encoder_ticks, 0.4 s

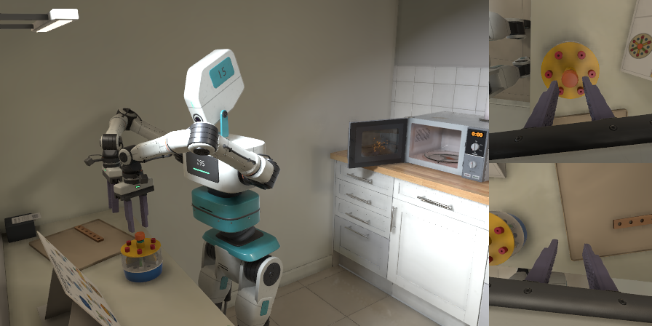R joints 135 51 -124 117 -68 80 68, 406 -238 198, 7 -1 -100, -21 -98 0, 46. L joints 125 4 -114 90 -53 73 168, 414 -28 188, 0 0 -100, 100 9 0, 44. Torso joints 388. Base. Camera 1006 1203 778, -64 -72 -27, -74 67 -3
3581,2626,640,3377,1272,2957,2825,46,3468,2094,751,3068,1441,2874,3957,44,388,0,0,2048

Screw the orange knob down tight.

3581,2626,640,3377,1272,2957,2826,46,3457,2099,737,3086,1426,2851,3963,44,388,0,0,2048
